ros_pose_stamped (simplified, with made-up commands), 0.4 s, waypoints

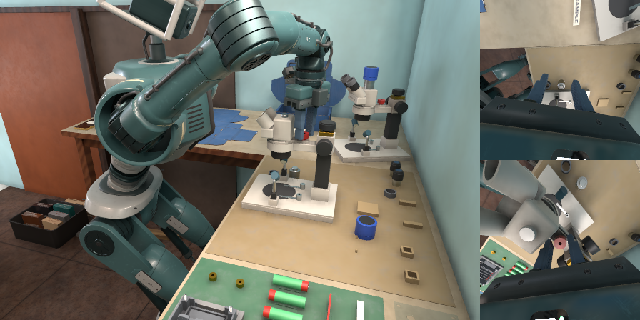R 403 -68 194, -1 0 -100, 69 72 -1, 29. L 417 165 191, 0 0 -100, 88 -47 0, 46. Base. Camera 325 -852 472, -9 91 -41, 100 10 -1
right_pose: {position: {x: 0.4033, y: -0.0679, z: 0.1937}, orientation: {x: -0.374, y: -0.928, z: 0.001, w: 0.007}}
right_gripper: {position: 0.0287}
left_pose: {position: {x: 0.4173, y: 0.1655, z: 0.1910}, orientation: {x: -0.856, y: -0.516, z: 0.002, w: 0.001}}
left_gripper: {position: 0.0458}
base: {forward: 0.0000, left: 0.0000, turn_left: 0.000}

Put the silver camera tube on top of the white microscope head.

right_pose: {position: {x: 0.4046, y: -0.0678, z: 0.2089}, orientation: {x: 0.071, y: -0.997, z: -0.001, w: 0.006}}
left_pose: {position: {x: 0.4173, y: 0.1654, z: 0.1908}, orientation: {x: -0.856, y: -0.516, z: 0.001, w: 0.001}}
base: {forward: -0.0001, left: 0.0000, turn_left: 0.000}
